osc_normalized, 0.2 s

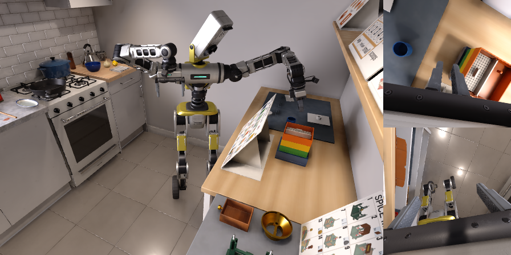R 364 -173 1185, 0 0 -100, 0 -100 0, 110. L 386 509 1095, 10 31 -94, 96 -28 1, 18. Base. Camera 1391 -141 1632, -84 6 -53, 7 100 0

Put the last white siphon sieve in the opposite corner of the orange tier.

[0.000, 0.000, 0.000, 0.000, 0.000, 0.000, -1.00, -0.224, 0.093, -0.010, -0.045, 0.011, 0.274, 0.68, 0.000, 0.000, 0.000]
